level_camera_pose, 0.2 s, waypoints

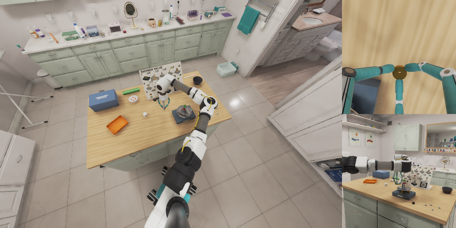R -65 885 613, 0 100 0, -5 0 100, 23, tips 0 -16 199, 16 10 199, -16 10 199. Base. Head -59 58. Camera 1838, 0 85 52, 100 0 0
R484721403500600500495500600023t500500500i500500500m500500500 B500500500 E500500

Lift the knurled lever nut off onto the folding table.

R482732404499600500506500600008t500509497i485493495m516492494 B500501501
